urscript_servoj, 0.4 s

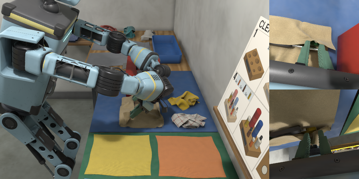R joints 102 17 -106 59 -61 99 -136, 461 -139 41, -67 3 -74, -6 -100 1, 20. L joints 98 -8 -100 33 -68 105 -144, 471 17 42, -65 6 -76, 9 100 0, 20. Torso joints 433. Base. Camera 473 -1208 769, 0 87 -48, 100 0 0
servoj([1.7750, 0.2922, -1.8444, 1.0221, -1.0563, 1.7235, -2.3788]) # right
rq_move(209) # right
servoj([1.7104, -0.1329, -1.7535, 0.5693, -1.1818, 1.8399, -2.5086]) # left
rq_move(209) # left
set_torso([0.433])
set_base([0.000, 0.000, 0.0000])

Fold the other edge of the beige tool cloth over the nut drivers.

servoj([1.8390, 0.3248, -1.8768, 1.1146, -1.1407, 1.5734, -2.3444]) # right
rq_move(196) # right
servoj([1.7546, -0.0818, -1.7608, 0.6799, -1.2389, 1.7130, -2.4716]) # left
rq_move(192) # left
set_torso([0.434])
